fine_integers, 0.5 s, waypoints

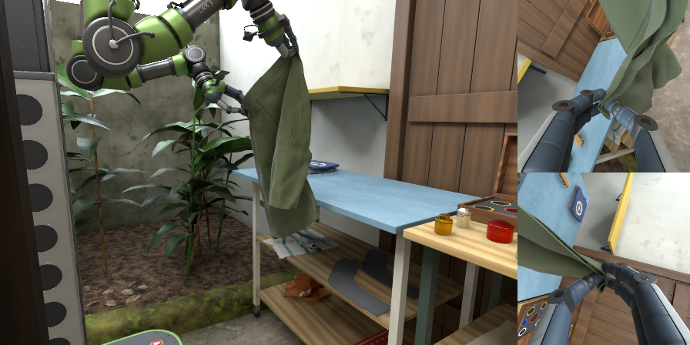R 517 -162 1262, 85 44 -28, 11 36 93, 0, tips 0 -7 146, 12 6 147, -12 4 147. L 468 40 1100, 75 -42 -51, -65 -34 -68, 0, tips 0 6 147, 12 -6 148, -12 -7 148. Base. Camera -25 -926 1073, 49 86 -18, 87 -50 0
51692,-16197,126173,8131,18730,11929,0,0,-728,14568,1152,599,14727,-1151,412,14728,46788,4041,109966,-19500,16760,-14396,0,0,640,14686,1152,-560,14760,-1151,-721,14765,0,0,0

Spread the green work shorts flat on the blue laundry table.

50117,-17233,120164,12318,18168,10638,0,0,1986,12994,1151,-1460,13627,-1151,-1828,13566,47874,10328,112793,-16939,17202,-11598,0,0,-2340,12847,1151,1627,13572,-1152,1522,13539,10,3,0
